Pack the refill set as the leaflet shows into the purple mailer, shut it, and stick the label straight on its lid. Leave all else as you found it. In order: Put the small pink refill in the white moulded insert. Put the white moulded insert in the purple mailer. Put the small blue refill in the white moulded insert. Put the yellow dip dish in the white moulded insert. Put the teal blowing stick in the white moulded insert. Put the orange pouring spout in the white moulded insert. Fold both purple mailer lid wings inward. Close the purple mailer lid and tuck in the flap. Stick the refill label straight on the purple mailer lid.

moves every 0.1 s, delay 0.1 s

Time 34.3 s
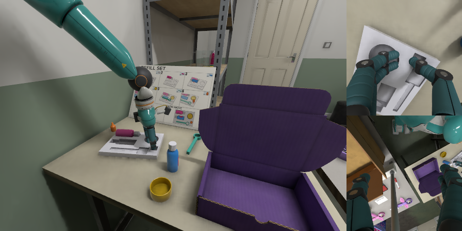C524 R561462215488598515431481570126t500425646i512574647m488574647e564407132 L485575359508600503529501404017t500517644i512483646m488482646e434462335 E546524

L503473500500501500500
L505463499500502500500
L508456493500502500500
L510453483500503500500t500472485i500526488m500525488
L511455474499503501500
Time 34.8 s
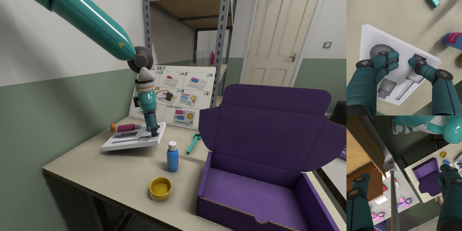C524 R561462215488598515431481570126t500425646i512574647m488574647e564407132 L488559357509600503527500404016t500516644i512483646m488482646e429455332 E546524

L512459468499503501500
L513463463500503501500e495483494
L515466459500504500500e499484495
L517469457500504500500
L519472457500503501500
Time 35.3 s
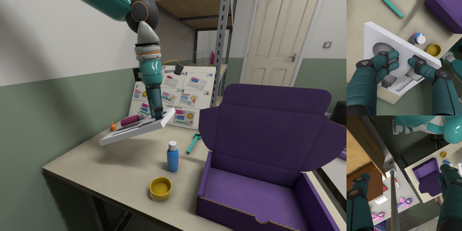C524 R561462215488598515431481570126t500425646i512574647m488574647e564407132 L495537339509600502521500402015t500515643i512483646m488483646e424445329 E546524

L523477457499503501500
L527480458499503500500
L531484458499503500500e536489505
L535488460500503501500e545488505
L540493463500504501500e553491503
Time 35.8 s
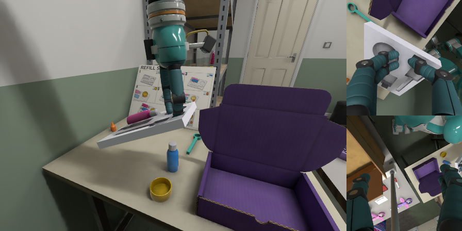C524 R561462215488598515431481570126t500425646i512574647m488574647e564407132 L508525317509600501516500401015t500515643i512483646m488483646e435440330 E546524

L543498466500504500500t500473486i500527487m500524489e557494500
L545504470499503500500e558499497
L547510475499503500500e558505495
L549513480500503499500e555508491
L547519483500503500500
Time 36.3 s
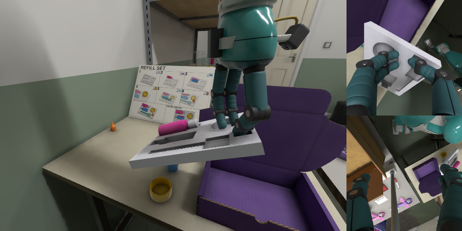C524 R561461215488598515431481570126t500425646i512574647m488574647e564407132 L532525299508600500509500400015t500515644i512483646m488483646e466438330 E546524

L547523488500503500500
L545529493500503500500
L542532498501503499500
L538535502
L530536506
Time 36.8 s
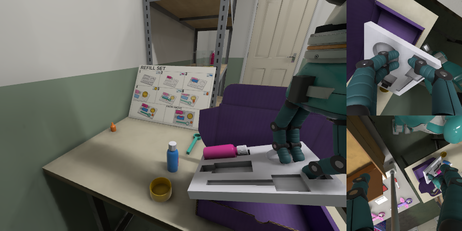C524 R561462215488598515431481570126t500425646i512574647m488574647e564407132 L557539294508600500504499400015t500515643i512483646m488483646e491450324 E546524

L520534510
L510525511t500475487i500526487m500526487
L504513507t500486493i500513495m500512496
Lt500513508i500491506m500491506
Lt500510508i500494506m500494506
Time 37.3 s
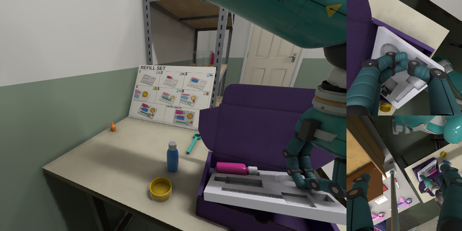C524 R561462215488598515431481570126t500425646i512574647m488574647e564407132 L567553298508600500503500400000t500500637i512498641m488497641e499461320 E546524

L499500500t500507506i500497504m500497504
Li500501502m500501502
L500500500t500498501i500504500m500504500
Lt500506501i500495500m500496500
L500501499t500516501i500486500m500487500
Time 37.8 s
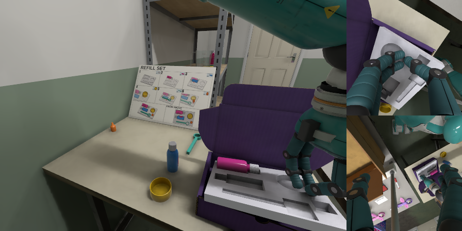C524 R561462215488598515431481570126t500425646i512574647m488574647e564407132 L567553298509600500503500400000t500507645i512494647m488493647e499461320 E546524

L500502498500501500500t500526500i500480500m500481500
L500502496t500525499
L500501496500501500500t500519498
L500501497500501500500t500506499
L500501497500501500500t500499500
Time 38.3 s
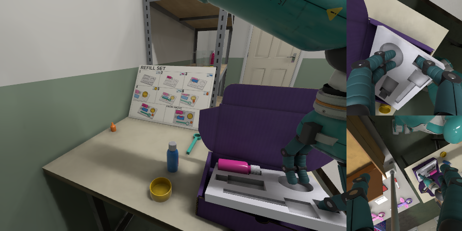C524 R561462215488598515431481570126t500425646i512574647m488574647e564407132 L567554296509600500502500400041t500533644i512475647m488476646e500462320 E546524

L500502497500501500500t500495501
L500502497500501500500t500495501
L499502497500501500500t500495501
L499502497500501500500t500496501
L500502497500501500500t500496501
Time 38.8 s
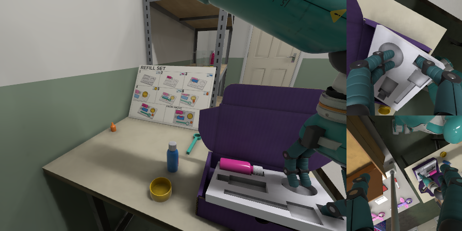C524 R561462215488598515431481570126t500425646i512574647m488574647e564407132 L567555295509600500500500400039t500530645i512474647m488474646e500462320 E546524

L500501497500501500500
L500501498
hold
hold
hold
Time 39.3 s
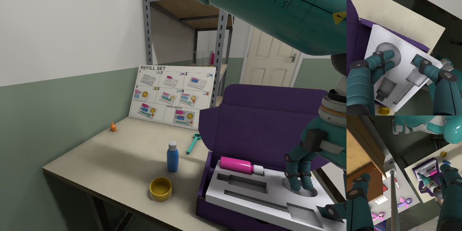C524 R561462215488598515431481570126t500425646i512574647m488574647e564407132 L567555293509600500499500400035t500526646i512474647m488474646e501462319 E546524

L500502500500501500500
L501504500500502500500t500501500
L501506500500503500500
L500505500500503500500
L500503500
hold
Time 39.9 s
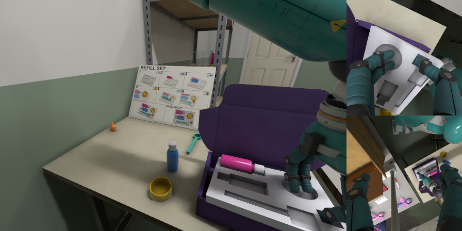C524 R561462215488598515431481570126t500425646i512574647m488574647e564407132 L567557293509600499495500400036t500527646i512474647m488474646e501464319 E546524

hold
hold
L500501500
L500502500t500501499
L500504500
L500504500
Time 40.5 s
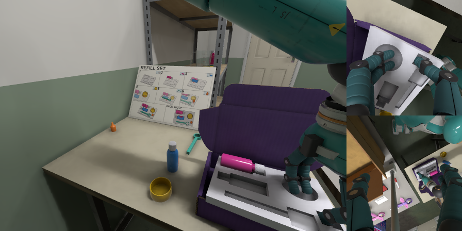C524 R561462215488598515431481570126t500425646i512574647m488574647e564407132 L567558293509600499495500400036t500527645i512474647m488474646e501464319 E546524

L500504500
L500503501
L500503501
L500504500t500498500i500502500m500502500
L500504500t500494499i500505499m500505499
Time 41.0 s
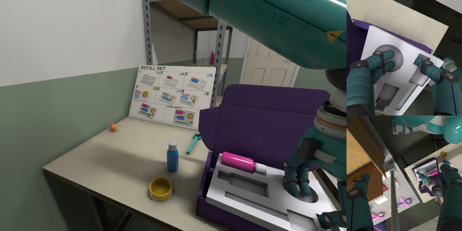C524 R561462215488598515431481570126t500425646i512574647m488574647e564407132 L567560294509600500495500400037t500528645i512474647m488475646e501466319 E546524

L500500500t500489498i500509498m500508499
Lt500488497i500509498m500509499
Lt500489497i500508498m500508499
Lt500492498i500507499m500507499
Lt500492498
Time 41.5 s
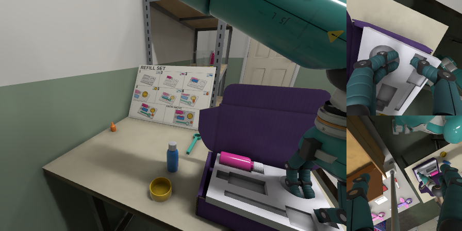C524 R561462215488598515431481570126t500425646i512574647m488574647e564407132 L567560293509600500495500400021t500520643i512482645m488482645e501465319 E546524

Lt500492498m500506499
Lt500485494i500511496m500511496
Lt500475488i500519492m500519492
Lt500472486i500522491m500522491
Lt500472485i500523490m500523490
Lt500474487i500522491m500521491
hold
Lt500472485i500523490m500523490
L500499501t500474487i500522491m500521491
L500496502t500479491i500517494m500517494
L500495504501499500500t500481492i500516494m500515494
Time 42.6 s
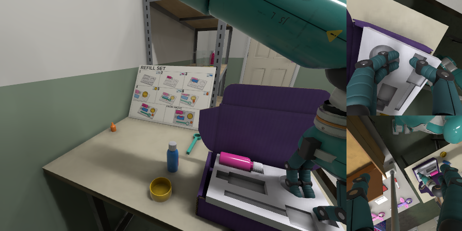C524 R561462215488598515431481570126t500425646i512574647m488574647e564407132 L567559294509600499495500400017t500518643i512483645m488484645e501465319 E546524

L501497507502498500500m500516494
L501499509502497501500i500517493
L501500510502497501500t500480491i500518493m500518493
L500500508502498501500t500477489i500521491m500520491
Lt500474487i500523490m500523490
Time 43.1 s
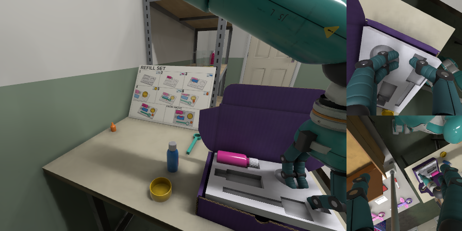C524 R561462215488598515431481570126t500425646i512574647m488574647e564407132 L567558298508600503499503400018t500517643i512483646m488483646e501464319 E546524

L500499502501499500500t500473486i500524489m500524489
hold
L500500500
L500503499501500501500
L500507499502500502500
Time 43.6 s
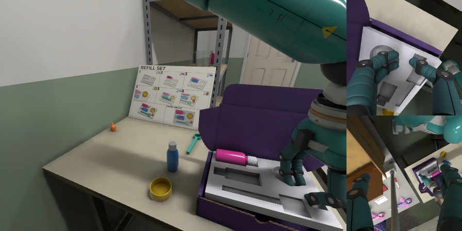C524 R561462215488598515431481570126t500425646i512574647m488574647e564407132 L567558299508600504500504400017t500517643i512483646m488483646e501464319 E546524

L501511500503500504500
L502512500503500504500
L501512499502500503500
L500513500502500502500
L500514501
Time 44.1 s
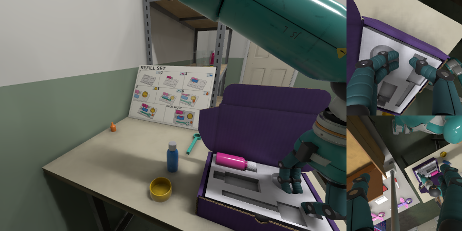C524 R561462215488598515431481570126t500425646i512574647m488574647e564407132 L568564299503600507500507400017t500517643i512483646m488483646e505468316 E546524

L500515500501500501500
L501514500
L501514500
L500511500
hold
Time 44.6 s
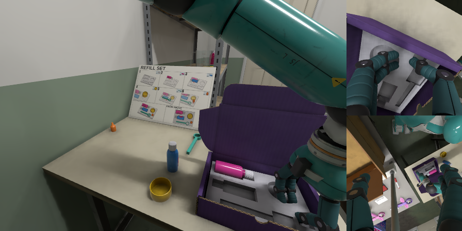C524 R561462215488598515431481570126t500425646i512574647m488574647e564407132 L568572299501600508500508400017t500517643i512483646m488483646e507473314 E546524

L500501501
hold
hold
L500500500
L500502500
L500503500
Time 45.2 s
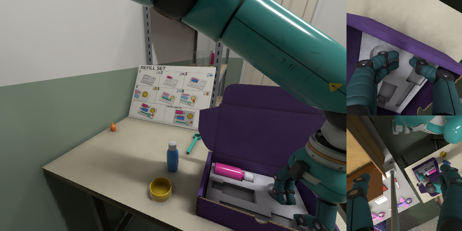C524 R561462215488598515431481570126t500425646i512574647m488574647e564407132 L568573299502600509500509400017t500517643i512483646m488483646e507474314 E546524

L500503500
L500503500
L500503499
L500503499
L500500500t500474487m500525488
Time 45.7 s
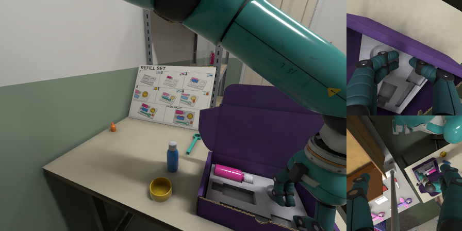C524 R561462215488598515431481570126t500425646i512574647m488574647e564407132 L568574299502600509500509400017t500517643i512483646m488483646e507476313 E546524

hold
hold
hold
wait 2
L500499500
hold
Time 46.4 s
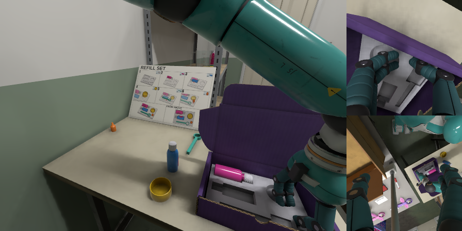C524 R561462215488598515431481570126t500425646i512574647m488574647e564407132 L568574299502600508500508400017t500517643i512483646m488483646e507476313 E546524

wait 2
L500500500500500500500t500486495i500513496m500513495
Lt500499500i500501500m500501500
Lt500501500i500499500m500499500
Lt500503500i500497500m500497500
Lt500503499i500497499m500497499
Lt500503500
Li500498500m500498500
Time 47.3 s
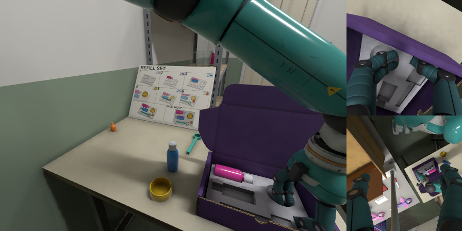C524 R561462215488598515431481570126t500425646i512574647m488574647e564407132 L568574299502600508500508400023t500520644i512480646m488480646e507475313 E546524

Lt500502500
L499494499
L499482499
L500472500
L500467500t500500501i500498500m500497500
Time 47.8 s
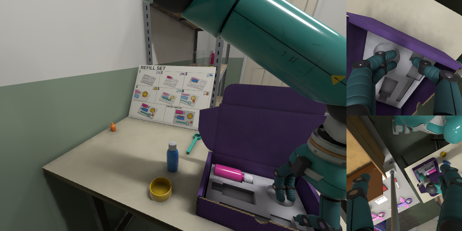C524 R561462215488598515431481570126t500425646i512574647m488574647e564407132 L567569299502600509500509400028t500523643i512478646m488479646e506473314 E546524

L500468500t500501501
L500472500t500502501
L500482500t500502501
L500492500t500502501
Li500499500
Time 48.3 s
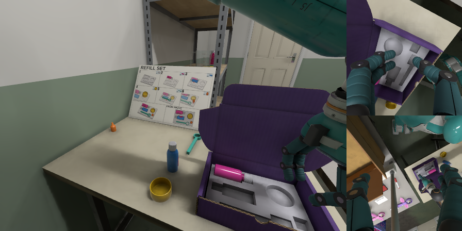C524 R561462215488598515431481570126t500425646i512574647m488574647e564407132 L568555299502600508500508400032t500525645i512476646m488476646e504463316 E546524

Li500499501
hold
L496496500501503502500t500509500i500491500m500491500
L489488500503508505500i500492500
L483483500506512507500
L478483500507514508500t500503500
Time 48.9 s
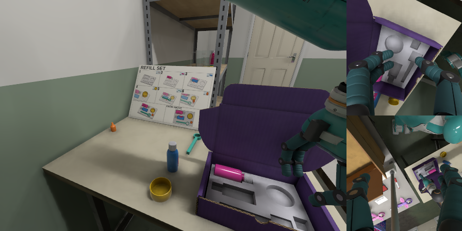C524 R561462215488598515431481570126t500425646i512574647m488574647e564407132 L565553299499599510494510401044t500531645i512470647m488470646e504461317 E546524

L476485501507514509500
L476487503506514510500
L475490504506514510500
L474491505507514509500
L474493506507515509500
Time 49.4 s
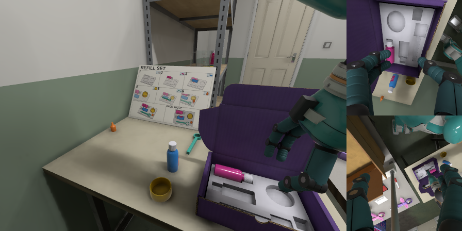C524 R561462215488598515431481570126t500425646i512574647m488574647e564407132 L552545300487596524466519408050t500534645i512468647m488467646e502452316 E546524

L474494507506515510500e497487498
L473496508506514510500
L474497508507514509500
L473501508507514509500
L473501509507514509500
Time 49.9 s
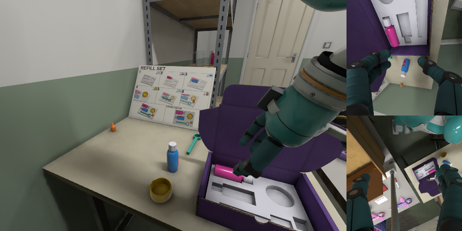C524 R561462215488598515431481570126t500425646i512574647m488574647e564407132 L538542304481589540439521424050t500534645i512468647m488467646e500446316 E546524

L473503509507514509500
L474505509506514509500
L475507509506514509500
L475508509507514509500
L475510510507514509500
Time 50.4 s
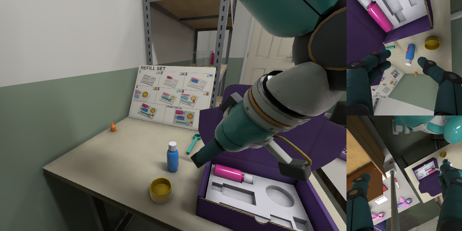C524 R561462215488598515431481570126t500425646i512574647m488574647e564407132 L524544310480580556418517446050t500534645i512467647m488467646e499445317 E546524

L476511511507514509500
L477513511507514509500
L478515511506514509500
L481516513506514509500
L485516514506513508500e503522503
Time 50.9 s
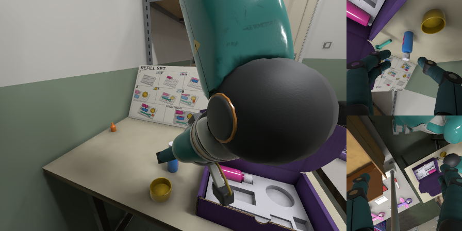C524 R561462215488598515431481570126t500425646i512574647m488574647e564407132 L511550316484569570404507471050t500534645i512467647m488467646e502450316 E546524

L489512510505509506500e499520506
L495506505502504503500e498511504
hold
hold
hold
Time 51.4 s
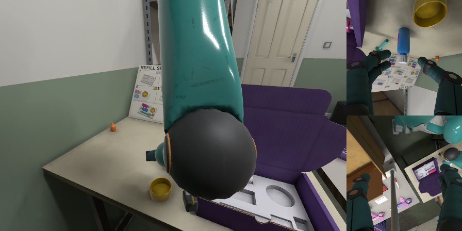C524 R561462215488598515431481570126t500425646i512574647m488574647e564407132 L506555320488563577401500485050t500534645i512467647m488467646e502457317 E546524

L499508506e493510507
L498514513e486518513
L497516516e487517512
L498515515e492513507
L498514514e490514508
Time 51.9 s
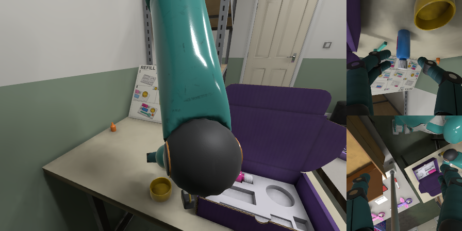C524 R561462215488598515431481570126t500425646i512574647m488574647e564407132 L506559324488563577401500485050t500534645i512467647m488467646e498462321 E546524

L498513512e486516510
L498512512e488513507
L498511510e494509503
L499507506e497505501
L500503501500500500500
